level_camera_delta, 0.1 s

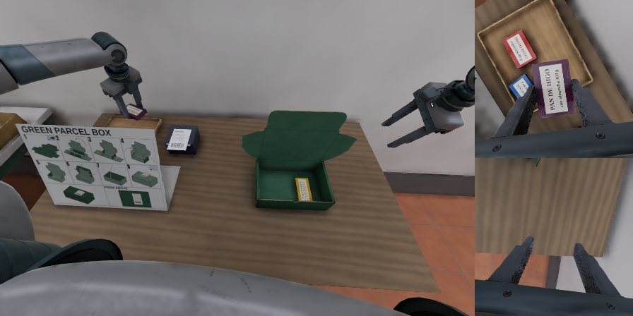R 512 441 415, -6 97 25, 5 -25 97, 70. L -435 496 598, -22 97 11, 44 0 90, 60. Base. Head 9 54. Camera 641, 0 81 58, 100 0 0

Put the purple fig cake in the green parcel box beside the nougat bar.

R500500500 L565490475499518499495 B500500500 E500500
